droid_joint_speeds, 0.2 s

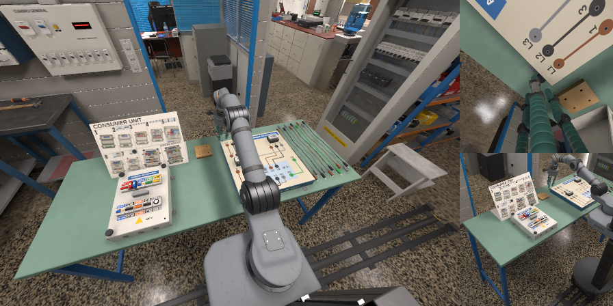R joints 6 -4 61 46 -21 76 68, 765 -42 64, 16 0 -99, -99 4 -16, 39. Torso joints 763. Base. Camera 16 145 737, 65 -21 -73, -30 -95 0

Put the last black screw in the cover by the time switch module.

[0.00, 0.01, 0.07, -0.06, 0.01, -0.02, 0.00, 0.69, 0.000, 0.000, 0.000, 0.00]
